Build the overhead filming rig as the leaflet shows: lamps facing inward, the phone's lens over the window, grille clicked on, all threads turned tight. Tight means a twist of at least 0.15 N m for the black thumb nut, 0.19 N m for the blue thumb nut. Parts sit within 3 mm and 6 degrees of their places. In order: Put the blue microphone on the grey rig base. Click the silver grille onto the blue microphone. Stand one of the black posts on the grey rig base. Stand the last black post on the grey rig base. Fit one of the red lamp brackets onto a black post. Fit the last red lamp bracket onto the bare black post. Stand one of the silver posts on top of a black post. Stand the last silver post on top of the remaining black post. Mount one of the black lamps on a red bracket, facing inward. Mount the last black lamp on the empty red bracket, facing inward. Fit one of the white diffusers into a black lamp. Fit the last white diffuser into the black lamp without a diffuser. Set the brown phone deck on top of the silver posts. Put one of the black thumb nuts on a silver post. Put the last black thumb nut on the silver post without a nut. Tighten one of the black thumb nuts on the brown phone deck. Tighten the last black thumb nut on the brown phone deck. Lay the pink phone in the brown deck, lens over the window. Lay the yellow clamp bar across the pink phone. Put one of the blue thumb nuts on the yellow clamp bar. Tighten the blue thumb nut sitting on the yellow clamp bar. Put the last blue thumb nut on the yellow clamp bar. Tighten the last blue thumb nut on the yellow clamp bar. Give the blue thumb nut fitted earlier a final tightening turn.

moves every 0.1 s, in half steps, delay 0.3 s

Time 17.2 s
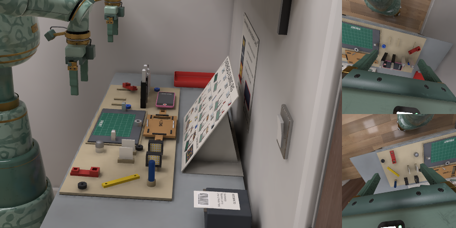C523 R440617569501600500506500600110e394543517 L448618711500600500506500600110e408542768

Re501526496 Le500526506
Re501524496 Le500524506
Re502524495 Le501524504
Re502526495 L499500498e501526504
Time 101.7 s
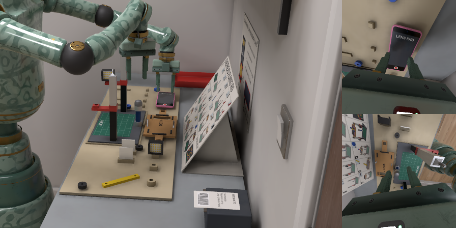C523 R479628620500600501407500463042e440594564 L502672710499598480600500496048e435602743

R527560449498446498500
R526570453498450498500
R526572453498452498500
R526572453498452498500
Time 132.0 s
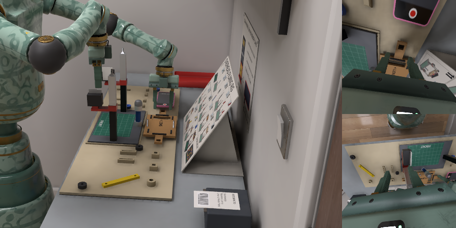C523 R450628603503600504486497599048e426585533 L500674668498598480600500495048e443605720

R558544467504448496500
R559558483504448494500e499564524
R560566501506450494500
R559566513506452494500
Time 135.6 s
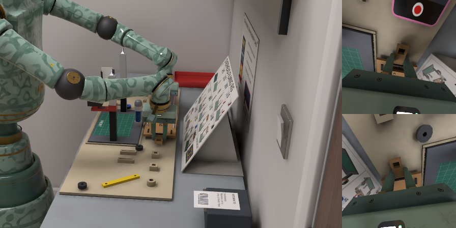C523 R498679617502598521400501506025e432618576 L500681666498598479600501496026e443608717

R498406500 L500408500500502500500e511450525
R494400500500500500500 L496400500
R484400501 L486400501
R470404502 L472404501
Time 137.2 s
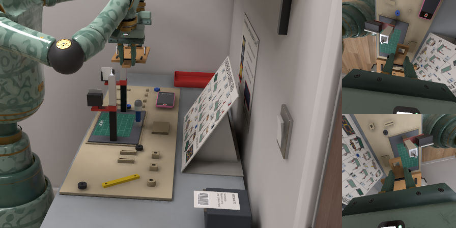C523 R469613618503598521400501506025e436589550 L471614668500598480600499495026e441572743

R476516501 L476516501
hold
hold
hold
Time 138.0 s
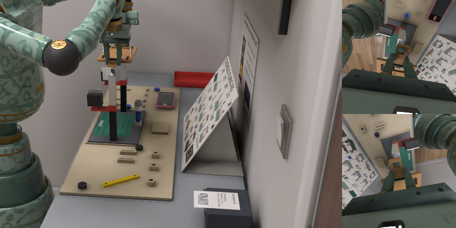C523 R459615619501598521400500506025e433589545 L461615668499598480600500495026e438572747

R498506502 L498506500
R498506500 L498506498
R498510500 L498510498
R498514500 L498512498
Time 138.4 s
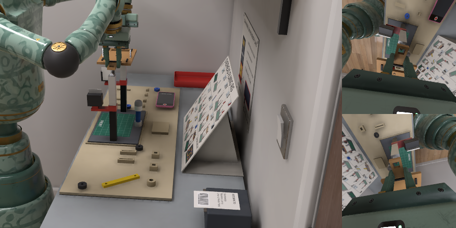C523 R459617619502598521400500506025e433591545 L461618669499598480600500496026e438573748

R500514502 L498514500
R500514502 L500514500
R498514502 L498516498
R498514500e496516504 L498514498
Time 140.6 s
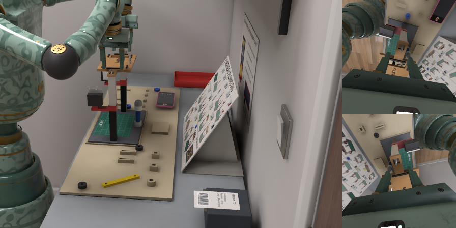C523 R458617618502598521400501505046e433592545 L461617669498598479600501498047e437573748

R483528405492478496500 L504484572509424514500
R483546411494478496500 L506488574509424514500
R486558417494480498500 L506490574509424512500
R486566419492482498500 L504492574507422512500
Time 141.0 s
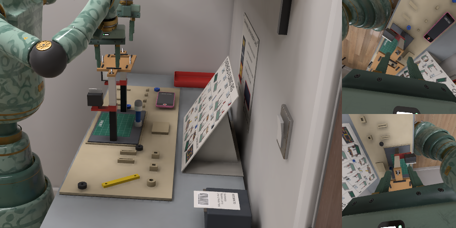C523 R456613603502599517400503493046e427587536 L462611680499598482592508537047e433566754

R486570421492482498500e436548467 L504494574506422510500
R486570425492482498500 L504496574508424510500
R486570427494482498500 L504498574508424510500
R488570426494484498500 L504500574508422508500
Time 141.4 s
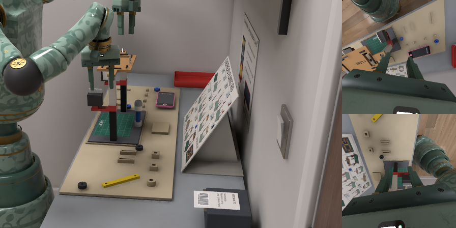C523 R453626585502599513403504478046e414596525 L463609696499599487556511582047e424561762

R486572427494484500500 L504504574508422506500
R486574427492484498500e437534489 L504506574508422506500
R488574428492484498500 L504508574508422506500
R488576430494484498500 L504510574508424504500
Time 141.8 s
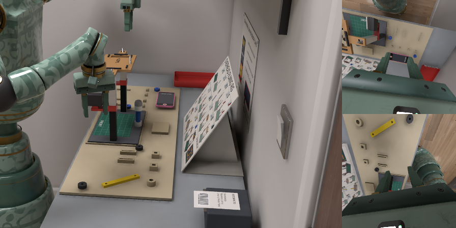C523 R451641569501600509406504466046e399605519 L464609712499600492502508600047e416560768

R488576430494484498500 L504512572508426502500
R489576432494484500500 L503512566508432502500
R489574436494484500500e460526506 L503510550506446500500
R489568442494486498500e464526510 L502506534504464500500
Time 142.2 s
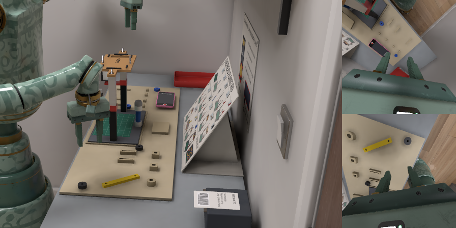C523 R448657554501600505411503454046e386611517 L465611727499600497447502585047e409561772

R492552458496490498500 L501504516502482500500
R497532472498494498500
R499516488 L500500500
hold
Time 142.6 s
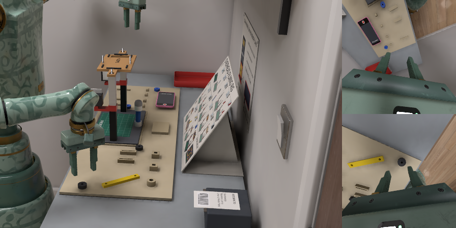C523 R446672541500600501417501445046e378616518 L466613737499600500421499561047e404562775

hold
R500498500500500500500
hold
R500502500
R498514500
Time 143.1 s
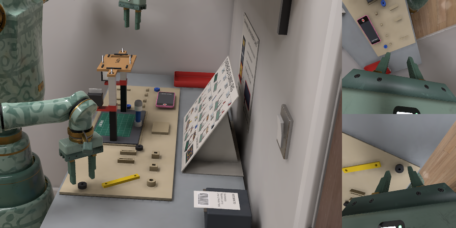C523 R446675538501600500418501443046e376618518 L466613737499600501421499561047e404562775

R498524498
R498524498
R498516500498500500500
R498508500
R500504500500500500460
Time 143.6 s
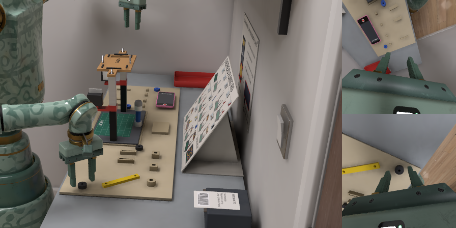C523 R446678538501600501418501443046e375619519 L466613737499600501421499561047e404562775

R500502500500500500460
R500500500500500500460
R500500500500500500475
R500498500
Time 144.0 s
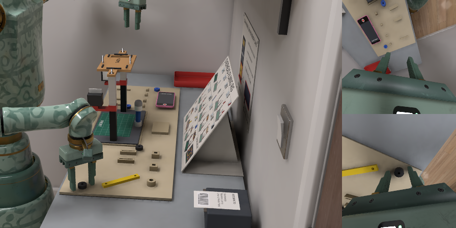C523 R445681538500600500418500443046e375620520 L466613737499600501421499561047e404562775

R498488500
R498476504500498500500
R501458518500490500500
R504442534500482500500
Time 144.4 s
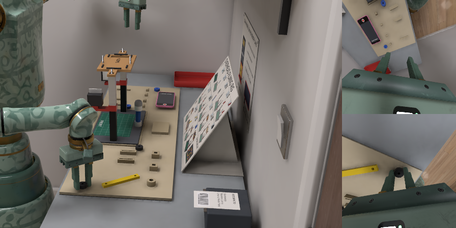C523 R446681538500600500418500443024e375620520 L466613737499600501421499561047e404562775

R507430552500472500500
R507424562500466500500e538486498
R507422568500462500500e546488502
R508420572502462502500e554484505
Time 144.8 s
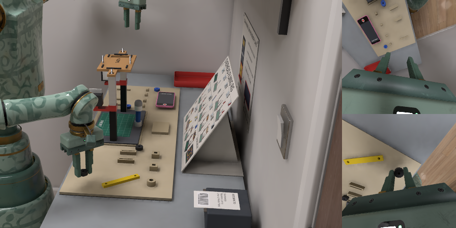C523 R446671543501600499423500436024e377617518 L466613737499600501421499561047e404562775

R508420570502462502500
R508422570500462500500
R508422572500462500500
R510422572502462502500
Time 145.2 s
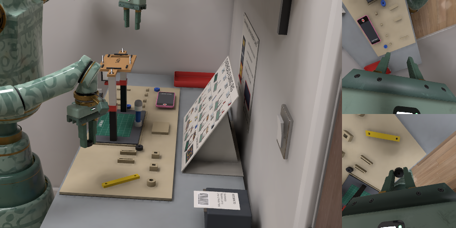C523 R447654557501600500444500417024e386613518 L466613737499600501421499561047e404562775

R510422572502460502500
R508422572500460500500e577436520
R508422572500460500500e575418522
R508422572502462500500e570420531
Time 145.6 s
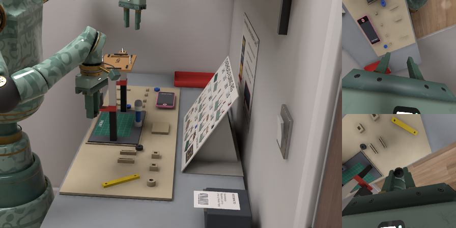C523 R449638572501600500469500405024e401606520 L466613737499600501421499561047e404562775

R508424572502462500500e564420537
R508426572500460500500e560418545
R508430576500460500500e557428553
R508436580502458500500e551436559
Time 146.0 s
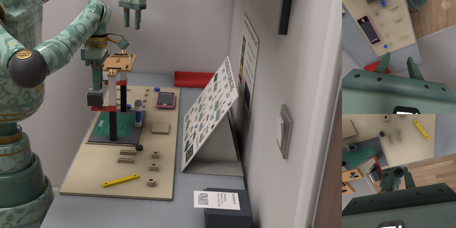C523 R451622588501600500498500400024e417591526 L466613737499600501421499561047e404562775

R510454586502454500500e549456568
R511470590500450500500e548470576
R511486594500448500500e544484580
R511492596502448498500
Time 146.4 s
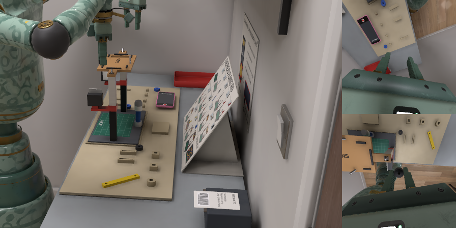C523 R453608604501600499528499404024e429575537 L466613737499600501421499561047e404562775

R511496596502448498500e535502588
R511500596502448500500e529502589
R511502596502448500500
R511506598502448498500
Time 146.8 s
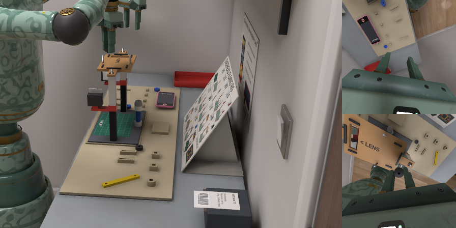C523 R455605624501600499562499422024e439571554 L466613737499600501421499561047e404562775

R511510598500448498500e511516594
R511514596500448498500e505518596
R511514596502448498500e499524596
R511516596502448498500e491524595
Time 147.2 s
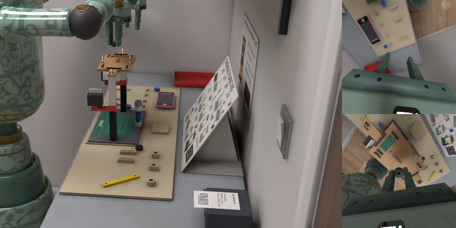C523 R457605644501600500587499451024e444572574 L466613737499600501421499561047e404562775

R511518590502452498500e487516591
R510518580502456498500e484508579
R507520558502468498500
R506520534502480498500
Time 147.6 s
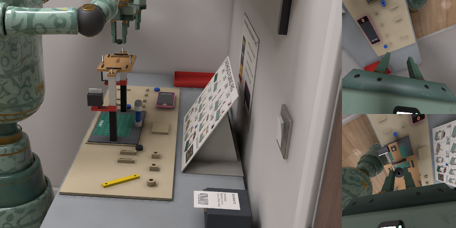C523 R460609665501600499599499487024e444575595 L466613737499600501421499561047e404562775

R503514514
hold
R500500500
hold
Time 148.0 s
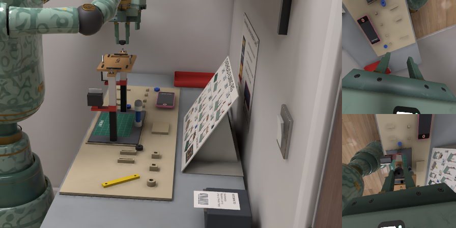C523 R461613675502600500600498508024e441577608 L466613737499600501421499561047e404562775

hold
R500506498
R500512498500496500500
R498512500500478502500
R498508500500458500500
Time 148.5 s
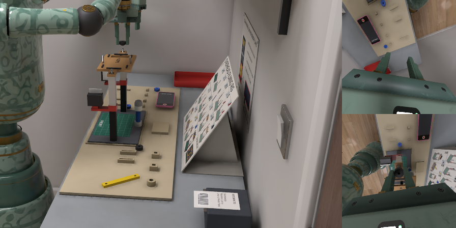C523 R461613676502600500600498508024e440578609 L466613737499600501421499561047e404562775

R498506500500448500500
R500506500500446500500
R500508500498446500500
R498510500498446500500e489536515
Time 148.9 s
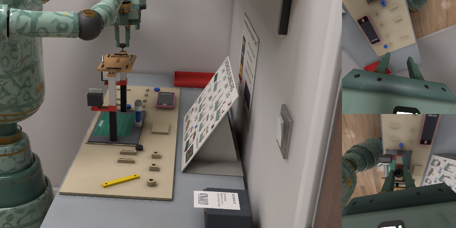C523 R461615676502600501596498529024e440582609 L466613737499600501421499561047e404562775

R498508500498446500500e479554525
R498508498500454500500e477552525
R498504500500474498500e487528515
hold
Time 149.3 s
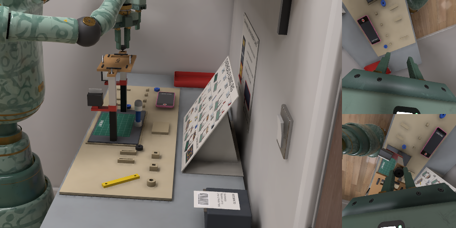C523 R461617676501600501577499564024e439587611 L466613737499600501421499561047e404562775

R498500500
hold
R498500500500500500521
hold
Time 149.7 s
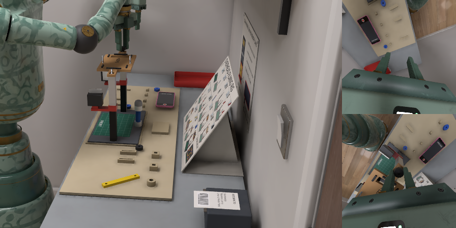C523 R461618676502600501565498576024e436594615 L466613737499600501421499561047e404562775

hold
hold
R500498498
R500492498
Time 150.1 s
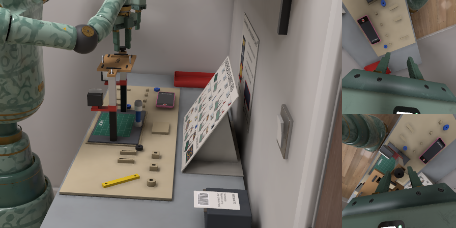C523 R461618676502600501565498576045e436594615 L466613737499600501421499561047e404562775

R498482498
R498476500
R500470498500502500503
R501460490500514500500
R505456478500532502500e520444467
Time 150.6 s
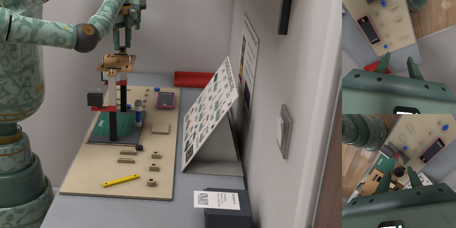C523 R461617675502600501565498576045e436592614 L466613737499600501421499561047e404562775

R508466462500556502500e525438445
R511478449502576500500
R513484443502586500500
R513488441502588502500
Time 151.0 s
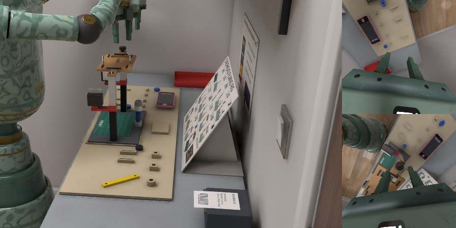C523 R462609673502600500573499568048e439584611 L466613737499600501421499561047e404562775

R513490443502588502500
R515490443500588502500 L498498498
R513490443500588502500 L497494482
R513492443500588500500 L496488460
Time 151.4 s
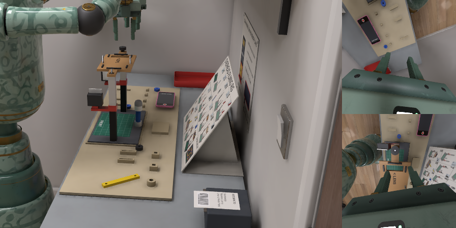C523 R464605662502600501599498515048e444574597 L466613737499600501421499561047e404562775

R513494441500586500500 L495482432
R513494441502586500500e495476448 L494478412
R513496443502588502500e493482450 L493480402
R513498443500588502500 L491484398500502500500
